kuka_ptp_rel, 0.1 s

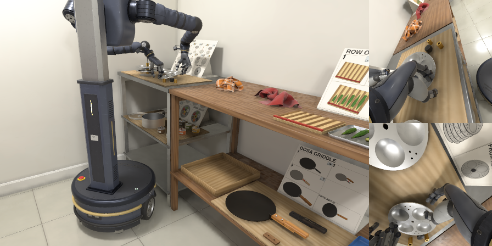R joints 78 42 -100 71 95 -88 57, 489 -279 904, -77 24 -59, 47 -40 -78, 23, tips 15 28 124, 24 66 126, 7 66 126, -10 40 66, -21 39 59. L joints 47 6 -74 89 66 -64 -32, 377 -153 878, 0 -1 -100, 23 97 -1, 28, tips 15 -25 124, 24 -68 125, 7 -66 124, -10 -40 66, -21 -39 60. Torso joints 769. Base. Camera -1332 -841 1168, 91 26 -33, 28 -96 2

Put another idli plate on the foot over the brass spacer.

R: PTP_REL {A1 -0.12, A2 0.46, A3 -0.50, A4 1.44, A5 0.11, A6 0.62, A7 0.74}
R: GRIP(23.2)
L: PTP_REL {A1 0.02, A2 0.05, A3 0.04, A4 0.06, A5 0.05, A6 -0.03, A7 -0.01}
L: GRIP(29.7)
L: SET_middle({middle_x -0.1, middle_y -1.0, middle_z 0.2})
